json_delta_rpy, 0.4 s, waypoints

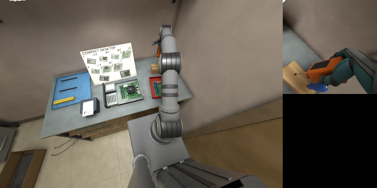R 649 -207 260, -3 -19 -98, 98 -17 0, 36, tips 13 14 104, 17 62 105, 3 62 105. Base. Camera 5 140 745, 48 -14 -86, -28 -96 0

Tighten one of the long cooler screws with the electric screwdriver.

{"arm": {"position": {"x": -2.4, "y": 14.5, "z": 0.2}, "grip": 0.27, "thumb": {"thumb_x": 2.1, "thumb_y": 27.3, "thumb_z": -7.4}, "index": {"index_x": -0.3, "index_y": -18.3, "index_z": -4.9}, "middle": {"middle_x": 0.3, "middle_y": -9.2, "middle_z": -2.8}}, "base": {"forward": 0.0, "left": -0.3, "turn_left": 0.0}}
